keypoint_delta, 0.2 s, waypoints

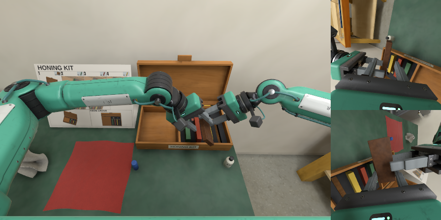R 146 439 340, -77 64 0, -64 -77 1, 49. L 121 426 310, 67 75 -1, -75 67 0, 52. Base. Head 0 48. Camera 1435, 0 75 66, 100 0 0

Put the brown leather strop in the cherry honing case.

R500499499496494501506508501 L508508500532472500468530500 B500500500
